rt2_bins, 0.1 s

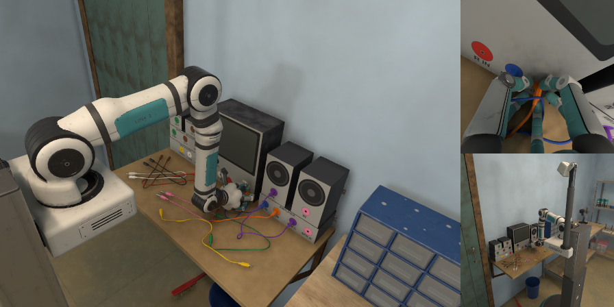R 658 -68 44, 90 -1 -43, -14 -95 -28, 32, tips 0 -25 146, 19 -6 144, 14 19 146, -14 19 146, -22 -8 145. Base. Camera -96 -623 853, 63 55 -55, 69 -72 7

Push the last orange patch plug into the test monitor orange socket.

0 127 128 129 128 128 128 183 128 129 128 128 128 128 127 127 128 128 129 128 127 128 128 128 128 128
